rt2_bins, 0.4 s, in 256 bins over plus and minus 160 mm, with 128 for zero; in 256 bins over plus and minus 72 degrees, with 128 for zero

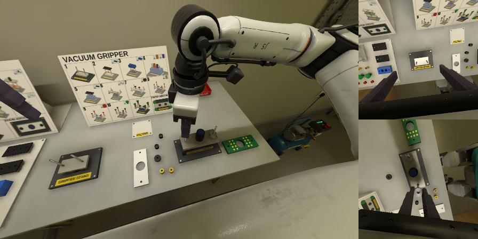R 346 -92 968, 0 0 -100, -91 42 0, 23. L 401 331 1083, 0 0 -100, 0 -100 0, 128. Base. Head -14 51. Camera 144 -19 1286, 61 -15 -78, -24 -97 0

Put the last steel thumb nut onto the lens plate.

0 128 128 110 128 128 128 255 128 128 128 128 128 128 0 128 128 128 128 128
